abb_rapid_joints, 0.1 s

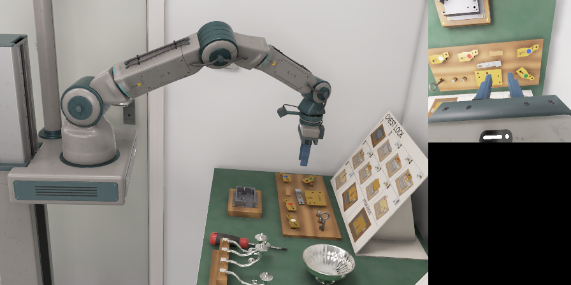R joints 8 59 30 68 -28 63 29, 689 90 129, -5 0 -100, 9 100 0, 31. Torso joints 579. Base. Camera 327 -1328 779, 6 92 -39, 100 -4 4
MoveAbsJ [7.8,58.8,30.1,68.4,-28.3,62.7,29.3], vmax, fine, tool0;
g_MoveTo 31.2;
Set_torso [578.7];
Set_base [0.0,0.0,0.0];

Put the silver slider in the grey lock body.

MoveAbsJ [7.8,60.7,28.8,71.7,-30.9,55.3,27.5], vmax, fine, tool0;
g_MoveTo 29.2;
Set_base [-0.2,0.0,0.0];
